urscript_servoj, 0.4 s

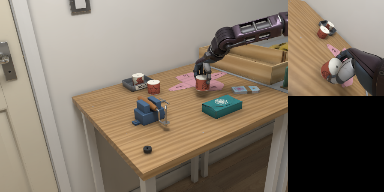R joints 114 43 -120 91 -107 58 -113, 608 -214 78, 0 0 -100, 98 -21 0, 47, tips 13 10 104, 18 70 105, 3 69 105, -11 64 102, -23 64 91. Torso joints 507. Base. Camera 8 613 476, 69 -59 -41, -67 -74 -7
servoj([1.9965, 0.7458, -2.1004, 1.5818, -1.8595, 1.0111, -1.9752])
rq_move(106)
set_thumb([0.013, 0.010, 0.104])
set_index([0.018, 0.070, 0.105])
set_middle([0.003, 0.069, 0.105])
set_ring([-0.011, 0.064, 0.102])
set_little([-0.023, 0.064, 0.091])
set_torso([0.507])
set_base([0.000, 0.000, 0.0000])

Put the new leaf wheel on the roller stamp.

servoj([2.1230, 0.7356, -2.0215, 1.5303, -1.6027, 1.0365, -2.3610])
rq_move(153)
set_thumb([0.014, 0.027, 0.103])
set_index([0.018, 0.059, 0.104])
set_middle([0.003, 0.063, 0.104])
set_ring([-0.011, 0.063, 0.102])
